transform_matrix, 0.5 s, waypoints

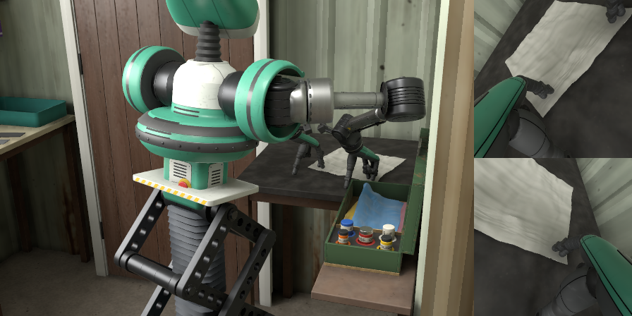R 507 -188 797, -4 1 -100, 98 -17 -4, 96, tips 15 -12 123, 24 106 124, 6 105 125, -10 40 66, -21 39 59. L 507 2 797, -3 1 -100, -97 25 4, 96, tips 16 12 123, 24 -105 125, 6 -106 125, -10 -40 66, -21 -39 59. Base. Camera -980 -987 1487, 71 62 -34, 65 -76 -3
right matrix: 0.174 0.984 -0.036 0.507 0.985 -0.174 0.007 -0.188 0.001 -0.037 -0.999 0.797; gripper: 0.096; thumb: 0.015 -0.012 0.123; index: 0.024 0.106 0.124; middle: 0.006 0.105 0.125; ring: -0.010 0.040 0.066; little: -0.021 0.039 0.059
left matrix: -0.252 -0.967 -0.035 0.507 -0.968 0.252 0.008 0.002 0.001 0.036 -0.999 0.797; gripper: 0.096; thumb: 0.016 0.012 0.123; index: 0.024 -0.105 0.125; middle: 0.006 -0.106 0.125; ring: -0.010 -0.040 0.066; little: -0.021 -0.039 0.059
base: 0.000 0.000 0.000

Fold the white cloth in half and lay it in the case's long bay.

right matrix: 0.166 0.985 -0.050 0.507 0.986 -0.166 0.007 -0.188 -0.001 -0.051 -0.999 0.807; gripper: 0.073; thumb: 0.015 0.003 0.125; index: 0.024 0.087 0.125; middle: 0.006 0.091 0.125
left matrix: -0.245 -0.968 -0.044 0.508 -0.969 0.245 0.008 0.000 0.003 0.044 -0.999 0.805; gripper: 0.070; thumb: 0.015 -0.008 0.124; index: 0.023 -0.092 0.125; middle: 0.007 -0.091 0.125
